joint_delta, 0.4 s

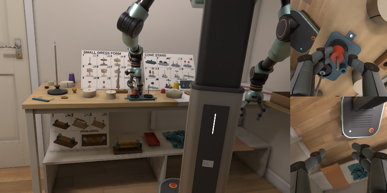R joints -43 2 98 2 -54 -90, 111 -246 767, 0 0 -100, 0 100 0, 59, tips 0 -39 145, 12 38 146, -12 38 146. L joints -23 30 92 29 -68 -129, 270 411 819, 0 1 -100, 64 77 1, 20, tips 0 18 145, 12 -19 146, -12 -19 146. Torso joints 914. Base. Camera -1035 200 1151, 96 10 -27, 12 -99 6

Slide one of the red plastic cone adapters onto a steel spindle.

R500500500499500500501t500500500i500500500m500500500 L504496490497505495502t500502500i500498500m500499500 B500500500
